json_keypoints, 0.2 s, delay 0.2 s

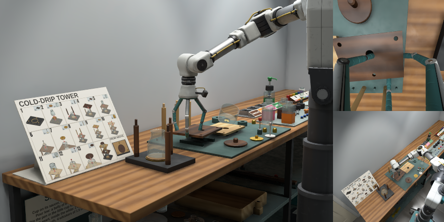R 577 -237 63, 0 0 -100, 66 75 0, 93, tips 0 -52 199, 46 27 199, -45 28 199. Base. Camera -185 1524 518, 43 -88 -19, -90 -44 0
{"arm": {"points": [576.8, -236.5, 183.1, 539.7, -279.2, 63.1, 614.1, -194.0, 63.0], "thumb": [0.0, -52.3, 198.8], "index": [45.9, 27.2, 199.2], "middle": [-45.4, 27.8, 199.2]}, "base": [0.0, 0.0, 0.000]}

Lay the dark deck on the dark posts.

{"arm": {"points": [591.0, -210.0, 224.0, 550.7, -239.0, 104.1, 631.6, -182.7, 103.9], "thumb": [0.0, -26.5, 195.4], "index": [13.1, 6.3, 193.1], "middle": [-13.0, 7.7, 193.3]}, "base": [0.0, 0.1, 0.000]}
